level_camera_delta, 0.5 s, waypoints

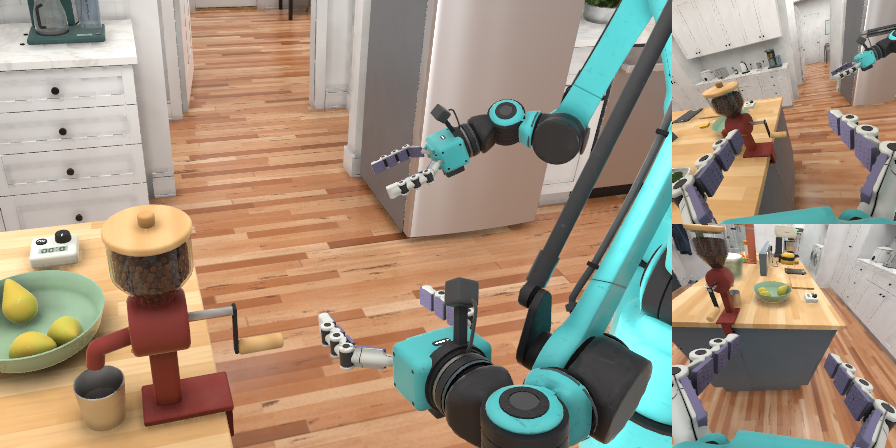R 104 560 1085, -89 41 -19, -15 13 98, 116. L 63 466 589, -41 21 89, 91 -1 42, 116. Camera 1696, 2 52 86, 100 -4 0

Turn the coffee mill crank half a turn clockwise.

R486510469500500500490
